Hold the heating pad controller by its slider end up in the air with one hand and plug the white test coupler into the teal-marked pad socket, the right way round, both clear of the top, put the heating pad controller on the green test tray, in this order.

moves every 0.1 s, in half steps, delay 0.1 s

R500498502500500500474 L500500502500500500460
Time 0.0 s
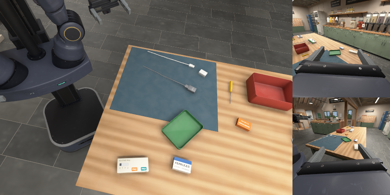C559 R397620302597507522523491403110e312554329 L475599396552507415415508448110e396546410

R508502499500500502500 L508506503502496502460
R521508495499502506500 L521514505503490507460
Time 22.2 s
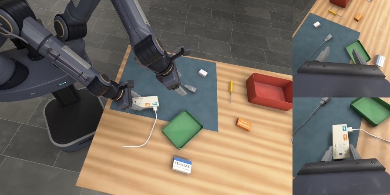C559 R502674346567573510513502401052e404583363 L542634346561579508513500401076e469559405

R498506500500500500516
R498502500
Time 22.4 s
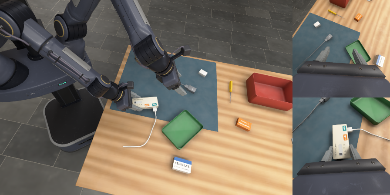C559 R502675346567573510513502401052e405584362 L541634346561579508513500401076e469559405

hold
hold
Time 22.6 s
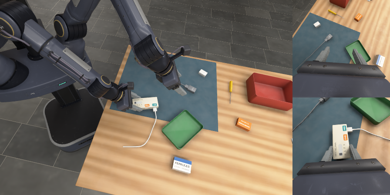C559 R502675346567573510513502401052e405584362 L541634346561579508513500401076e469559405

hold
hold
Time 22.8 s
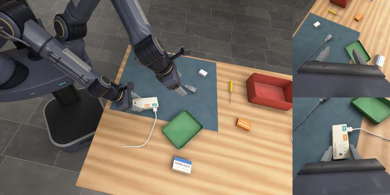C559 R502676346567573510513502401067e405584362 L541634346561579508513500401076e469559405

R498494502 L498498502500500500504
R496486501
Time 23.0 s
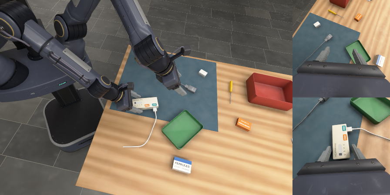C559 R502676346567573510513502401068e405584362 L541634346561579508513500401076e469559405

R492474501
R484458498
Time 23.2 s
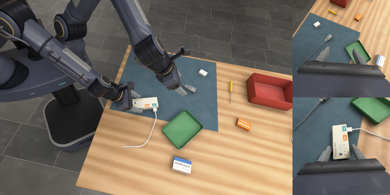C559 R502674346567573510513502401068e404583363 L542634346561579508513500401076e469559405

R471446493500500500512
R448442486 L494498501
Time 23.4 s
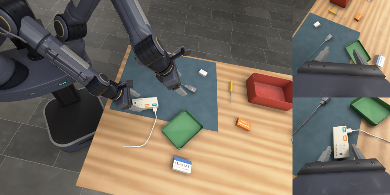C559 R501671346567573510513502401068e403581363 L542634346561579508513500401080e469559405

R424450478 L486502500500500500504
R405458471 L462514498
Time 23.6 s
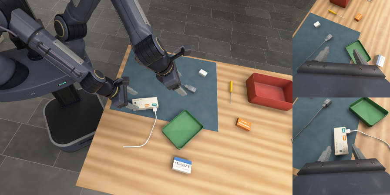C559 R494664344567573510513502401068e395571361 L541634346561579508513500401084e469559405

R392462467e428432466 L438528498
R386464464 L415542499
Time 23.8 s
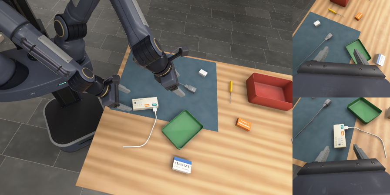C559 R484660341567573510513502401080e388564357 L537636346561579508513500401084e468558405

R388464464 L403550499
R388464464 L397554500
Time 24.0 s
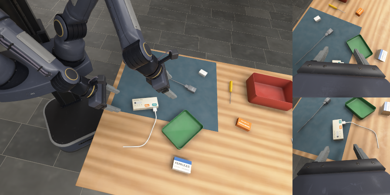C559 R473656337568573510513502401080e379558354 L528641346561579508513500401084e466557405

R386464464 L393554499
R386466464 L397554498
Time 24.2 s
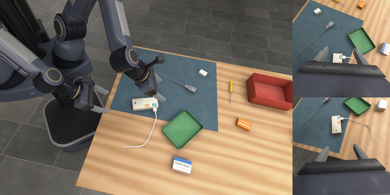C559 R465653334568573510513502401080e375555352 L520645345561579508513500401084e466557404

R388466464 L405556499500500500500e505510470
R390466465 L427562499
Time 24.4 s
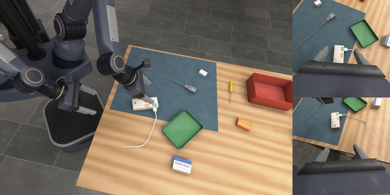C559 R454650331568573510513502401080e365551350 L510651345561579508513500401084e465556402

R400470468e419476501 L451562500
R427478476e443484505 L478548501
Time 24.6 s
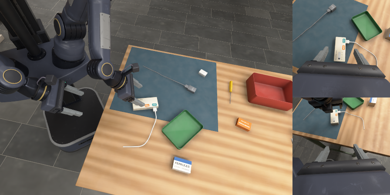C559 R440645326568573510513502401080e351546350 L501659345561579508512500401084e466559396

R452486486 L491534503
R475492492 L500516502
